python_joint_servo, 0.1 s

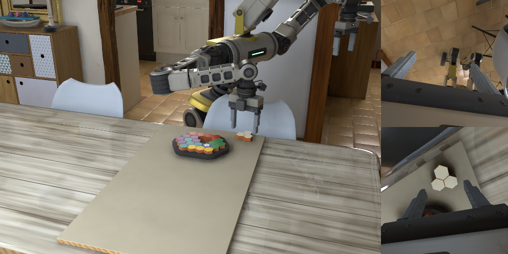R joints 74 79 -65 127 -87 99 -56, 329 -315 62, 0 -1 -100, 97 24 0, 75. L joints -15 132 38 108 134 -92 39, 352 265 249, 0 0 -100, 0 -100 0, 110. Torso joints 234. Base. Camera 1188 -1325 645, -69 60 -40, 66 75 -1
right.servo_j([1.287, 1.381, -1.136, 2.222, -1.523, 1.731, -0.983])
right.gripper.move(0.075)
left.servo_j([-0.261, 2.308, 0.671, 1.889, 2.336, -1.598, 0.676])
left.gripper.move(0.110)
torso.move(0.234)
base.move(0.000, 0.000, 0.000)

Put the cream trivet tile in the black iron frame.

right.servo_j([1.277, 1.382, -1.141, 2.223, -1.533, 1.720, -0.985])
